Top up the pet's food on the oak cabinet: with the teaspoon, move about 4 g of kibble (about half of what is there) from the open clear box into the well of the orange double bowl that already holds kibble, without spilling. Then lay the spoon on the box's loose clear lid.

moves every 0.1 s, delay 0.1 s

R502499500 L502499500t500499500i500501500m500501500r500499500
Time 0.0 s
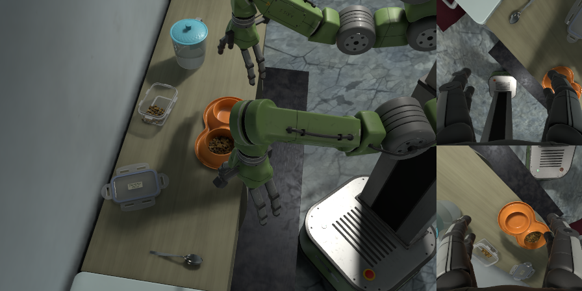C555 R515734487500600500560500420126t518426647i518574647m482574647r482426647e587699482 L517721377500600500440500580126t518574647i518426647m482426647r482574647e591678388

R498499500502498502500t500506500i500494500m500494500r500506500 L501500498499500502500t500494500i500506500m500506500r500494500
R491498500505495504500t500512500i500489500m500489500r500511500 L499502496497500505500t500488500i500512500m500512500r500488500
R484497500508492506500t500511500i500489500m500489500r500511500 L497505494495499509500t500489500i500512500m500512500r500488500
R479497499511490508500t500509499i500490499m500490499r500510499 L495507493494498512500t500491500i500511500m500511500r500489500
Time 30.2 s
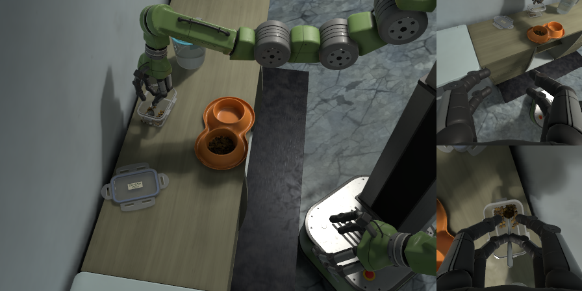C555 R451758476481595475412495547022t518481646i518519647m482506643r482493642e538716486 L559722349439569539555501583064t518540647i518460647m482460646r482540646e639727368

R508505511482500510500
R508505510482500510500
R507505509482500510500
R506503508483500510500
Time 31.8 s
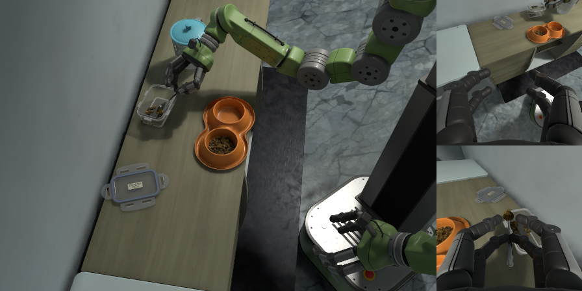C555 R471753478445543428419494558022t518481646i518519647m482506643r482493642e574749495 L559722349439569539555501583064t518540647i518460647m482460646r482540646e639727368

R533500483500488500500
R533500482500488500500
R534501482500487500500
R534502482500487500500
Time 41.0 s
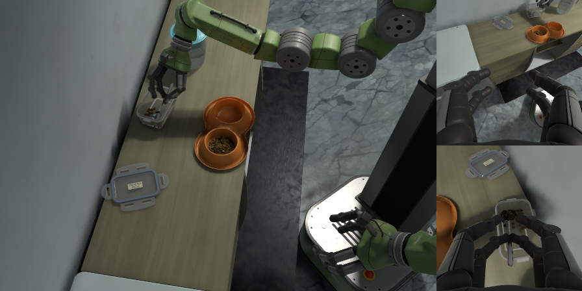C555 R458759477461571441413494549022t518481646i518519647m482506643r482493642e556729495 L559722349439569539555501583064t518540647i518460647m482460646r482540646e639727368

R512498505484508510500
R512496505485508511500
R512494506485507511500
R512493506485506511500
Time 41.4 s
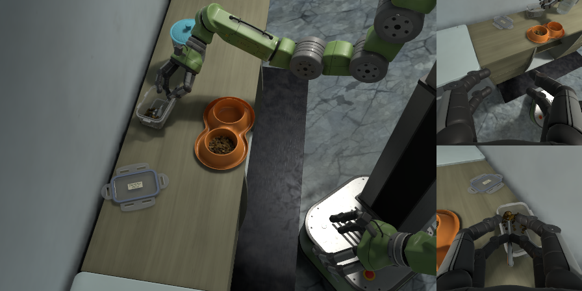C555 R462757479445551433420493560022t518481646i518519647m482506643r482493642e568739496 L559722349439569539555501583064t518540647i518460647m482460646r482540646e639727368

R515493503487504510500
R518494499489502508500
R523493493493497505500
R529494488497492502500
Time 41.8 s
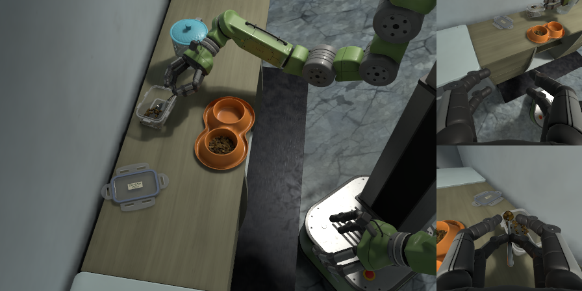C555 R469754479439534428423494563022t518481646i518519647m482506643r482493642e577745494 L559722349439569539555501583064t518540647i518460647m482460646r482540646e639727368

R532495484499488501500
R532498483500487500500
R532499483500487500500
R533501484500487500500
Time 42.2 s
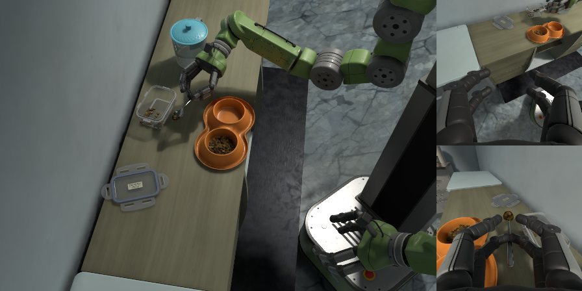C555 R482753472451533419414494550022t518481646i518519647m482506643r482493642e582746493 L559722349439569539555501583064t518540647i518460647m482460646r482540646e639727368

R533501484500487500500
R532502483500487500500
R532503482500487500500
R532505483500488500500
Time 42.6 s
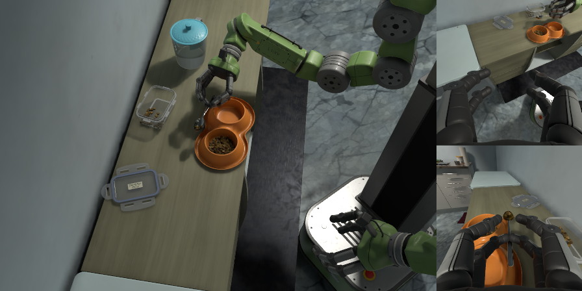C555 R495754465465532412406493535022t518481646i518519647m482506643r482493642e587747491 L559722349439569539555501583064t518540647i518460647m482460646r482540646e639727368

R528505485500489499500
R523505488500491499500
R514503493500494500500
R507502497500497500500
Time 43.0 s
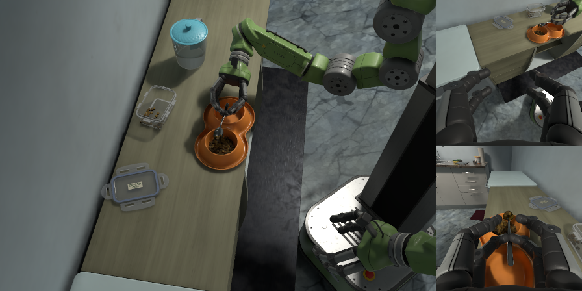C555 R504756461475532409403494524022t518481646i518519647m482506643r482493642e590747489 L559722349439569539555501583064t518540647i518460647m482460646r482540646e639727368

hold
hold
hold
R501499500
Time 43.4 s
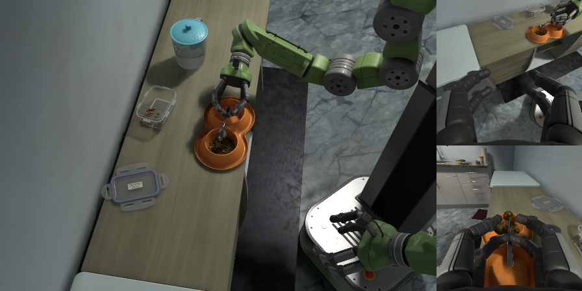C555 R505756460476532408403494523022t518481646i518519647m482506643r482493642e590747489 L559722349439569539555501583064t518540647i518460647m482460646r482540646e639727368

hold
R501498500501500500500
R501496499506500500500
R502493497511500500500
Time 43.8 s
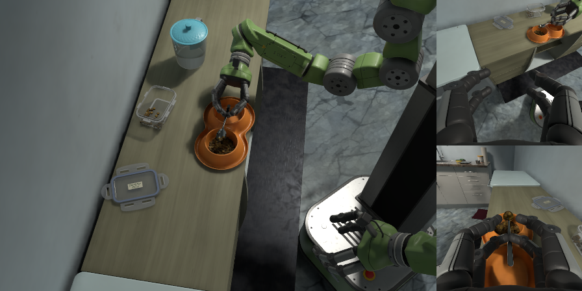C555 R505756460477535409403493523022t518481646i518519647m482506643r482493642e590747489 L559722349439569539555501583064t518540647i518460647m482460646r482540646e639727368

R502490496515500500500
R502490495518500501500
R502489493519500501500
R502489492520500501500
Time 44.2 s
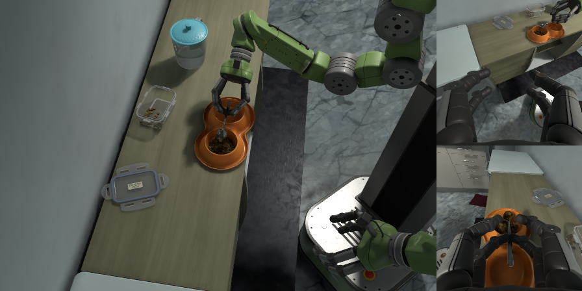C555 R505753458476556420403487520022t518481646i518519647m482506643r482493642e590744487 L559722349439569539555501583064t518540647i518460647m482460646r482540646e639727368

R501489492520501501500
R501491491520501500500
R502492491519500500500
R502492490519500501500
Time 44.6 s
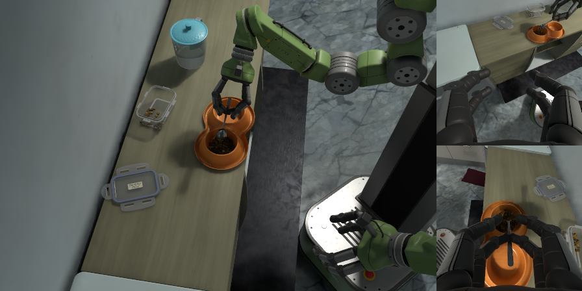C555 R505750455475575439403481517022t518481646i518519647m482506643r482493642e588740484 L559722349439569539555501583064t518540647i518460647m482460646r482540646e639727368

R502493489520500501500
R502493488520501501500
R501493488520501500500
R501495487519500500500
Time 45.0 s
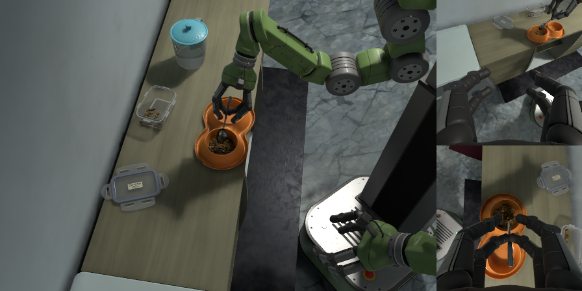C555 R505748451474589463404476512022t518481646i518519647m482506643r482493642e585736479 L559722349439569539555501583064t518540647i518460647m482460646r482540646e639727368

R501496487519500501500
R502496487520500501500
R502497486520501501500
R502498486519501500500
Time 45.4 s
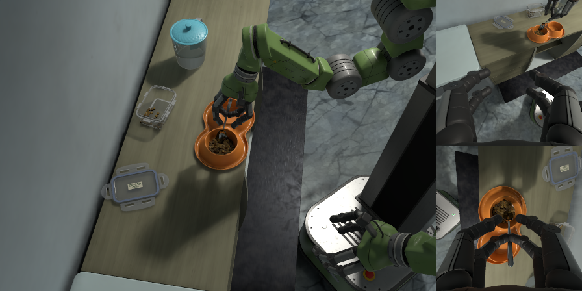C555 R506747446473596490404473505022t518481646i518519647m482506643r482493642e583732472 L559722349439569539555501583064t518540647i518460647m482460646r482540646e639727368

R502497488517500500500
R501494490515500501500
R499489495510501501500
R496486502
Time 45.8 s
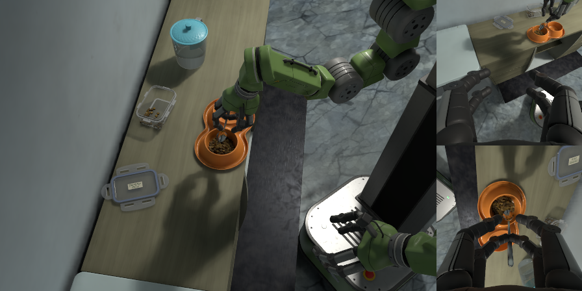C555 R505745442472596510404472500022t518481646i518519647m482506643r482493642e581727465 L559722348439569539555501583064t518540647i518460647m482460646r482540646e639727368

R488485514498503499500
R480488524494504498500
R477493527492504498500
R478497526492504499500
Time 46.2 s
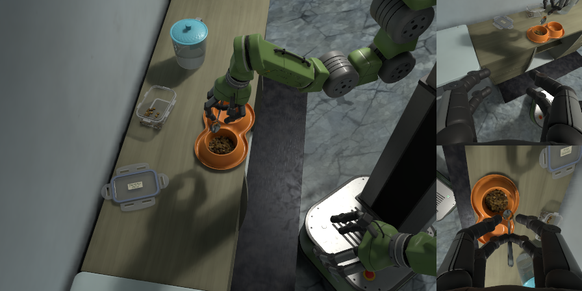C555 R498740450475597506403475506022t518481646i518519647m482506643r482493642e575722468 L559722349439569539555501583064t518540647i518460647m482460646r482540646e639727368

R479499524493504499500
R480499523493504499500
R480498523493504499500
R480498524493505499500
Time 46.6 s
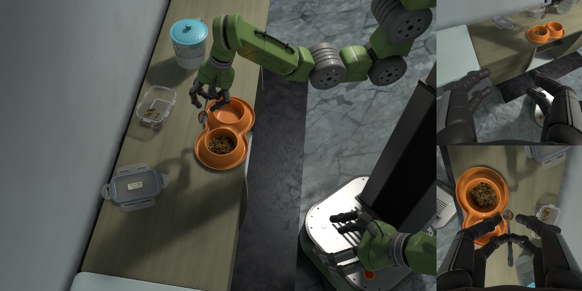C555 R488740460478597496403479515022t518481646i518519647m482506643r482493642e568720473 L559722349439569539555501583064t518540647i518460647m482460646r482540646e639727368

R480499525493505499500
R480499524493504499500
R480499524493504499500
R480499524494504499500
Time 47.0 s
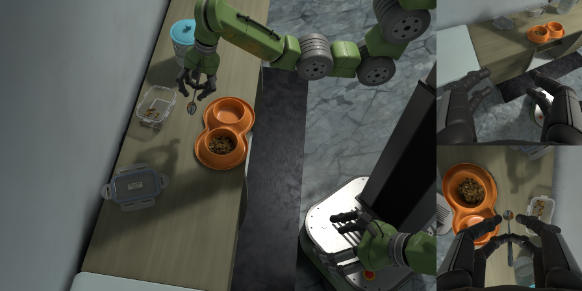C555 R480740469480597489404483522022t518481646i518519647m482506643r482493642e561716478 L559722349439569539555501583064t518540647i518460647m482460646r482540646e639727368

R480499524494504499500
R480499523493504499500
R481499523493505499500
R481499523493505499500
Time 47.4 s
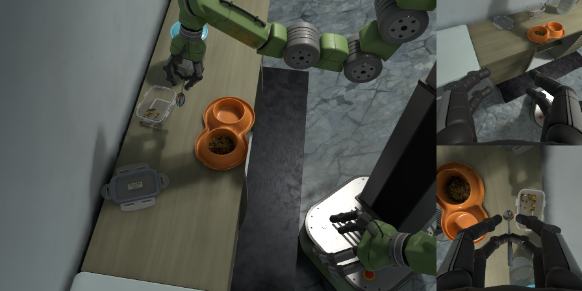C555 R471740478482596480405488529022t518481646i518519647m482506643r482493642e553712485 L559722349439569539555501583064t518540647i518460647m482460646r482540646e639727368

R481499523494504499500
R481499523493504499500
R479499525493505499500
R480498524493505499500
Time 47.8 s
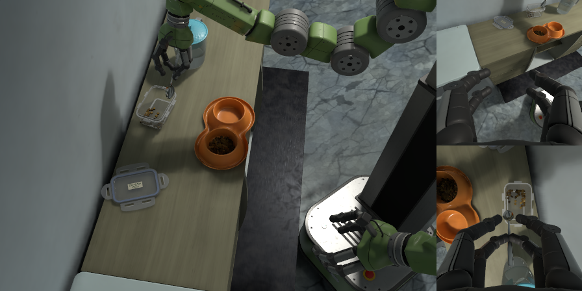C555 R463741488483594472407494536022t518481646i518519647m482506643r482493642e545707492 L559722349439569539555501583064t518540647i518460647m482460646r482540646e639727368

R487498516495503500500
R495498507
hold
R502498499
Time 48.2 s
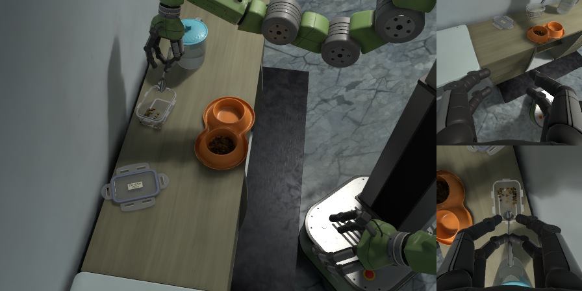C555 R458740492483593468408496539022t518481646i518519647m482506643r482493642e542703496 L559722349439569539555501583064t518540647i518460647m482460646r482540646e639727368

hold
hold
R495506500503498500500
R489513499506497500500
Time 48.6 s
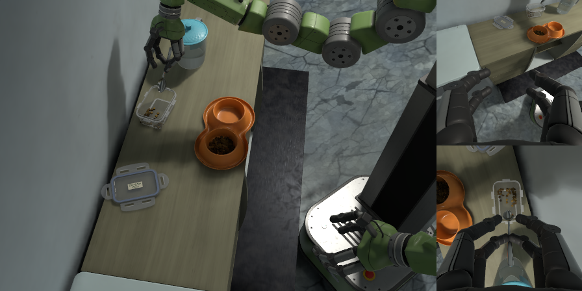C555 R458741492483594469408495538022t518481646i518519647m482506643r482493642e541704496 L559722349439569539555501583064t518540647i518460647m482460646r482540646e639727368

R487520497508496500500
R488523496507496501500
R492523494
R496522492
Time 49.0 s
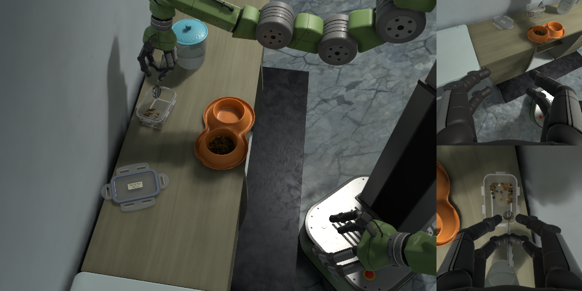C555 R452752490484596476406492533022t518481646i518519647m482506643r482493642e537706493 L559722349439569539555501583064t518540647i518460647m482460646r482540646e639727368

R498516490499500501500
R497509489498500501500
R496503487497500501500
R495502485496500501500
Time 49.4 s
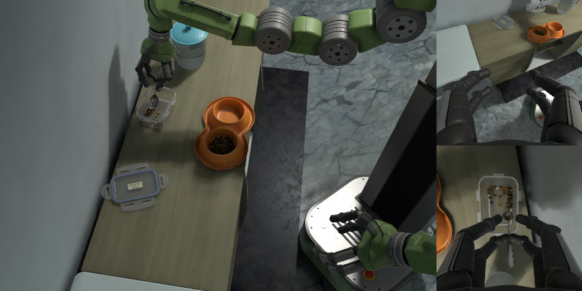C555 R450756486484595474406493533022t518481646i518519647m482506643r482493642e536708491 L559722349439569539555501583064t518540647i518460647m482460646r482540646e639727368

R495500484496500501500
R496500485497500500500
R497499485498501500500
R498499486
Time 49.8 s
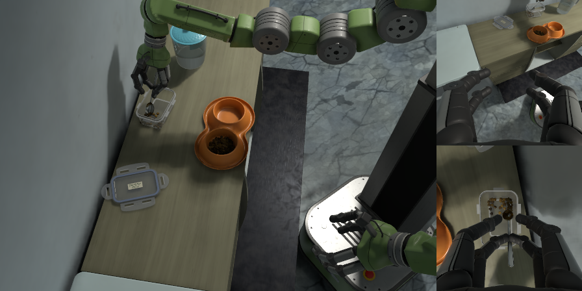C555 R448757480484594470406494533022t518481646i518519647m482506643r482493642e535706490 L559722349439569539555501583064t518540647i518460647m482460646r482540646e639727368

R498499486499502501500
R499499487498502502500
R502500493495503503500
R504501499491503504500
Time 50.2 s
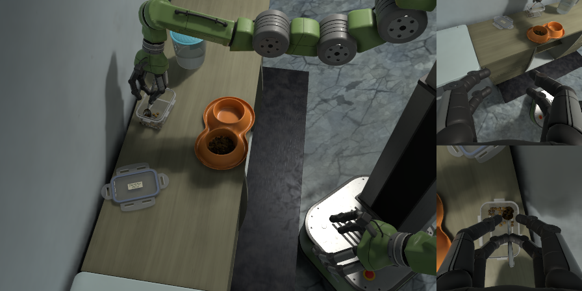C555 R447757475481593467407493536022t518481646i518519647m482506643r482493642e536708488 L559722349439569539555501583064t518540647i518460647m482460646r482540646e639727368

R506504506486504506500
R508506509483504508500
R509506510482504508500e520532517
R509505508482504509500 Le500498499
